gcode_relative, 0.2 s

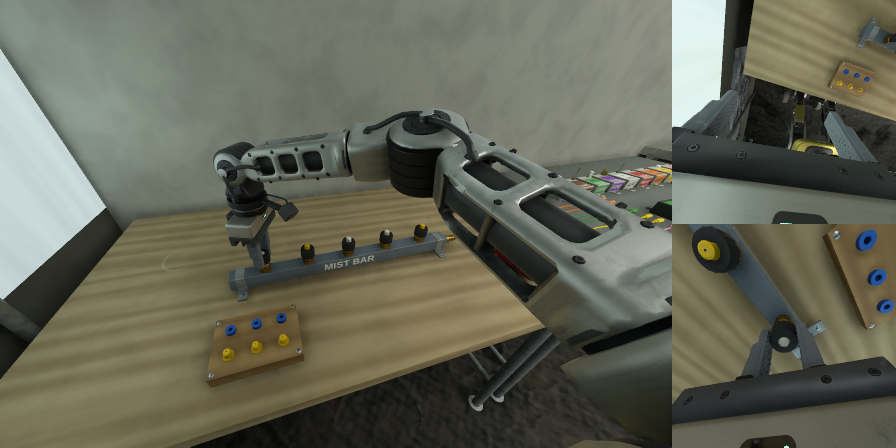R 523 -4 78, 0 0 -100, -89 45 0, 30. L 380 300 373, 0 0 -100, 0 -100 0, 110. Base. Head -20 34. Camera 123 -30 417, 77 -28 -57, -34 -94 0

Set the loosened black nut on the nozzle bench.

T1 G91 G1 X0.0 Y-0.1 Z0.3 A0.0 B0.0 C23.8 S20.5
